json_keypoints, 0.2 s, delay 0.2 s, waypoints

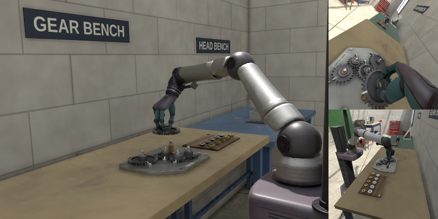R 634 -141 977, 1 0 -100, 14 99 0, 27, tips 15 25 124, 24 67 126, 6 67 125, -10 43 56, -22 41 51. Base. Camera -191 924 1241, 61 -78 -14, -79 -61 -3
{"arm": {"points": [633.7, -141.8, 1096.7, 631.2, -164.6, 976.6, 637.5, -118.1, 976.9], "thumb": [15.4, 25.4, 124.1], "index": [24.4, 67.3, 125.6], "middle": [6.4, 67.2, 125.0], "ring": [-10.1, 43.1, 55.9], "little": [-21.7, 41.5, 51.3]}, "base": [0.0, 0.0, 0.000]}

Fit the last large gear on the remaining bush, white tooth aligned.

{"arm": {"points": [632.0, -166.7, 1077.9, 630.3, -182.6, 957.9, 632.9, -150.7, 957.9], "thumb": [19.0, 57.5, 112.0], "index": [22.0, 49.9, 119.2], "middle": [5.8, 50.7, 118.0], "ring": [-10.3, 43.4, 55.7], "little": [-21.0, 40.6, 52.2]}, "base": [0.1, -0.5, 0.000]}
